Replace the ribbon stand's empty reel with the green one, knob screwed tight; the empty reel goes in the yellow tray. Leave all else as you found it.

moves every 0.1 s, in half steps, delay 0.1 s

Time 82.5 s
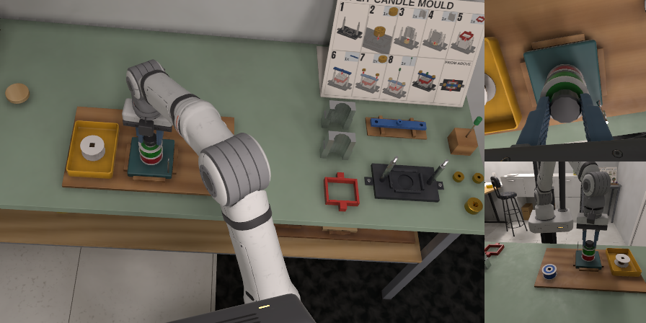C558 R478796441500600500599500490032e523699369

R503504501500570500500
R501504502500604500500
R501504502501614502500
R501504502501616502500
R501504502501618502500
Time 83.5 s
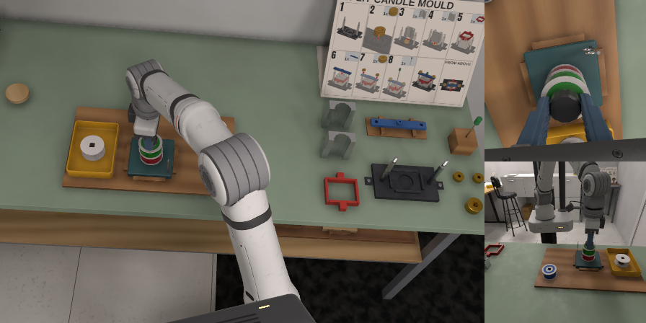C558 R478796441501600499479499402032e523699369

R501504502501618502500
R501504502501618502500
R501504502501618502500
R501504502501616502500
R501504502500616500500
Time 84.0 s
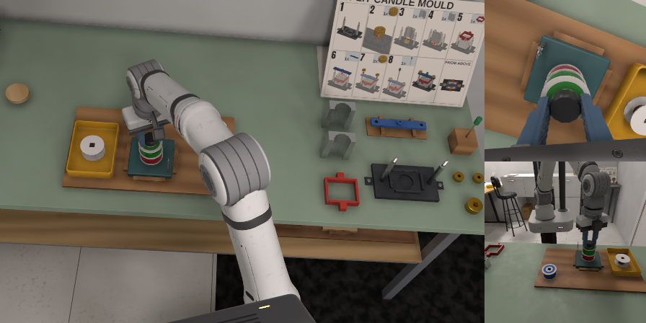C558 R478796441500600499405500469032e523699369

R501504502500618500500
R501504502500618500500
R501504502500618500500
R503504501500618500500
R503504501500618500500
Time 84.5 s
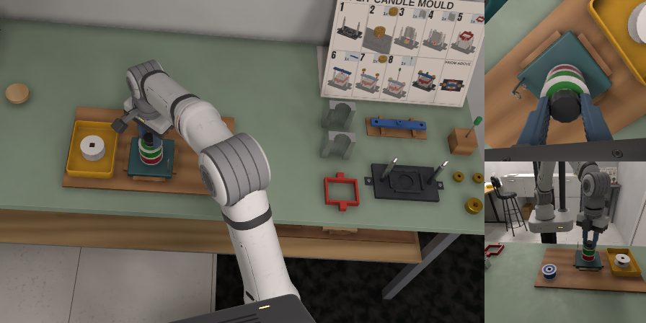C558 R478796441500600500426500567032e523699369

R503504501500616500500
R503504501501616502500
R503504501501618502500
R503504501501618502500
R503504501500618500500
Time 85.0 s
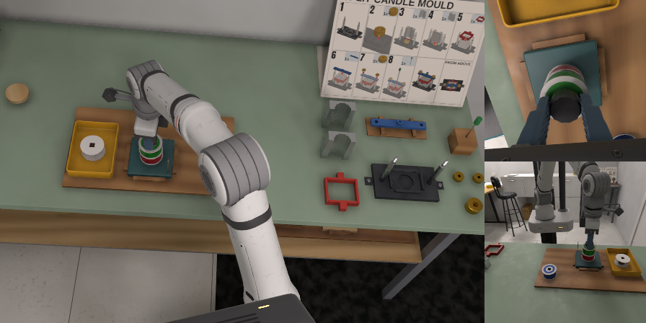C558 R478796441500600500520500598032e523699369

R503504501500592500500
R503504501500548500500
hold
hold
hold
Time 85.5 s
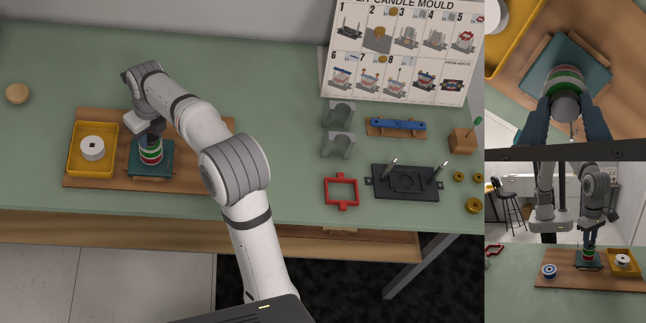C558 R478796441500600500574500567032e523699369

R503504501500500500511
hold
hold
hold
R502502504500474500500
R501502502500430500500
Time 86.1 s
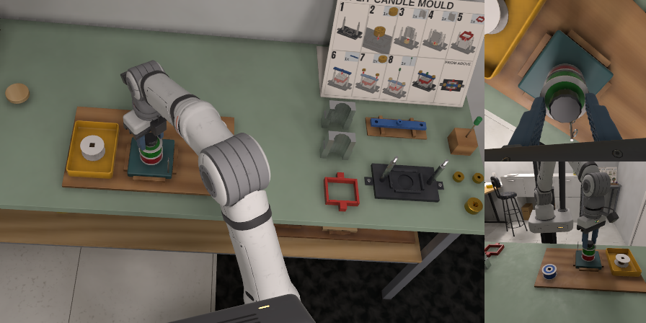C558 R478797441500600500575500567043e523699369

R501502502500398500500
R501502502500388500500
R502504504500386500500
R503504503500384500500
R503504501500384500500
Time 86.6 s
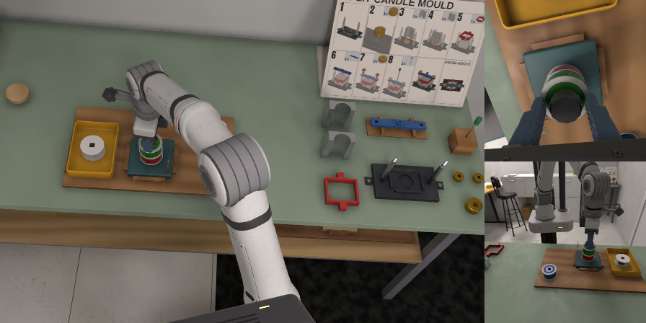C558 R477796441500600500502500600043e523699369

R503502501500386500500
R501502502500386500500
R502502504499386498500
R502504504499384498500
R501504502500384500500
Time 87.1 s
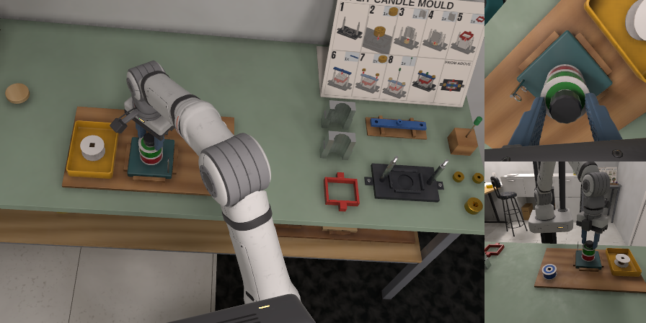C558 R478796441500600500416500553043e523699368

R503504501500386500500
R503502501500386500500
R501502502499384498500
R502502504499384498500
R503504501500386500500
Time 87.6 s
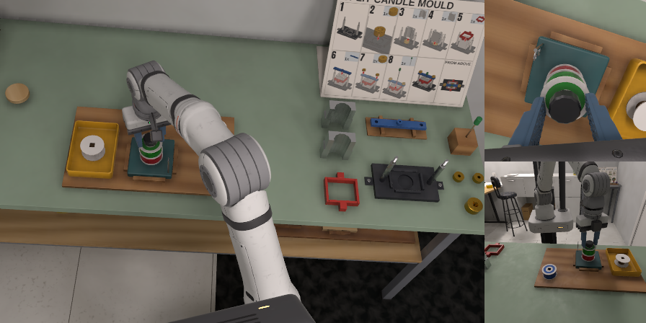C558 R477796441500600500411500455043e523699369

R503504501500386500500
R503502501500386500500
R502502504500386500500
R502502504500386500500
R503504501500384500500
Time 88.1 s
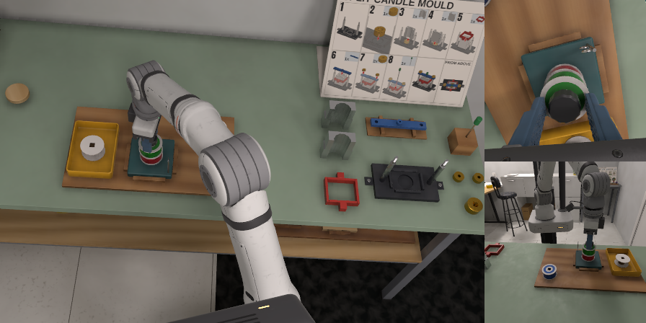C558 R477796441500600500492500400043e523699369

R503504501501384497500
R503502501502384499500
R501502502500386500500
R501502502500386500500
R502504504500410500500
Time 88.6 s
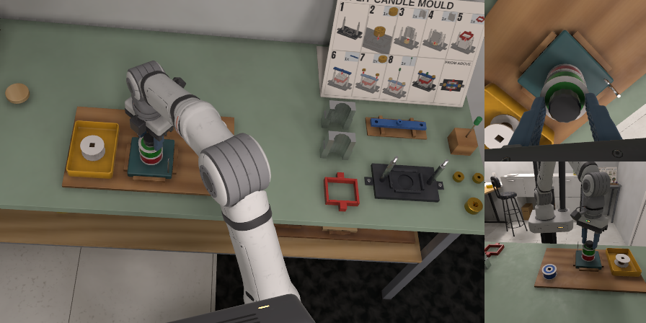C558 R478796441500600500587500450043e523699369

R501504502500452500500
hold
hold
R503502503
R503502503500502500460
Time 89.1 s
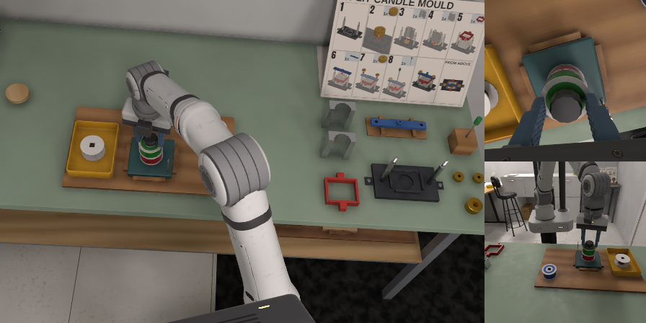C558 R477797441500600500598500479043e523699369

R503502503500500500460
R501504502500500500460
R501504502500500500460
hold
hold
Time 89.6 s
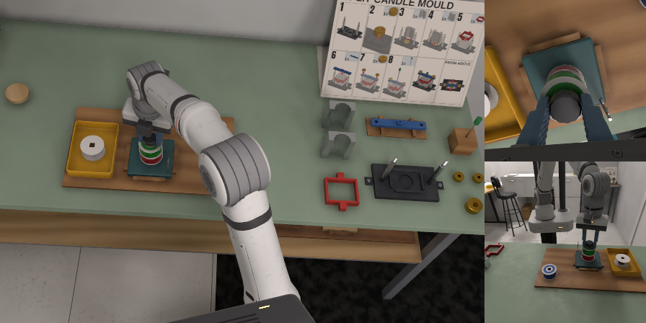C558 R478796441500600500598500479032e523699369

R503504501498524501500
R503504501498564501500
R503504501500596500500
R501504502500606500500
R501504502500608500500
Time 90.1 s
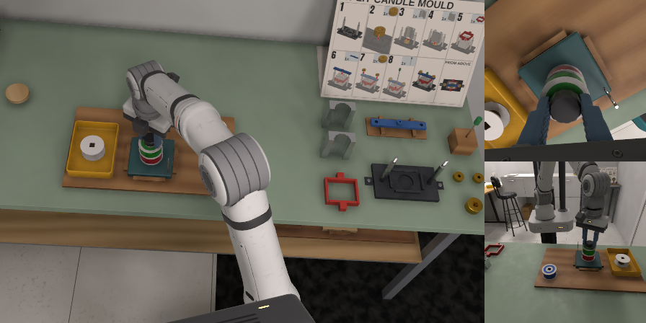C558 R478796441500600500583500444032e523699369

R501504502501608502500
R501504502501608502500
R501504502501608502500
R501504502501608502500
R501504502501608502500
